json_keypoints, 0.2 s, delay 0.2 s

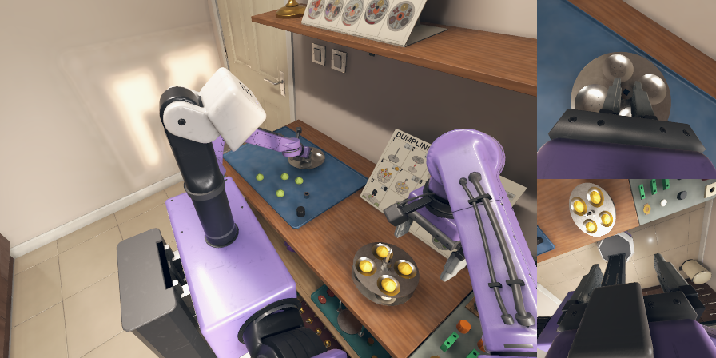R 369 -209 397, 0 0 -100, 0 -100 0, 94. L 593 578 37, 61 42 -67, 57 -82 0, 22. Base. Camera 22 -379 863, 27 71 -66, 90 -43 -10
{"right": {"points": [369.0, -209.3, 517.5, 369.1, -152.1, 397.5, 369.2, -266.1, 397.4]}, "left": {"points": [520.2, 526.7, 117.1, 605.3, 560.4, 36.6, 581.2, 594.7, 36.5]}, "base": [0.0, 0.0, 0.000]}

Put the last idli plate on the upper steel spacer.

{"right": {"points": [369.1, -209.5, 517.4, 369.2, -152.4, 397.4, 369.3, -266.4, 397.3]}, "left": {"points": [521.1, 525.9, 139.9, 599.7, 568.6, 59.3, 588.2, 585.0, 59.3]}}
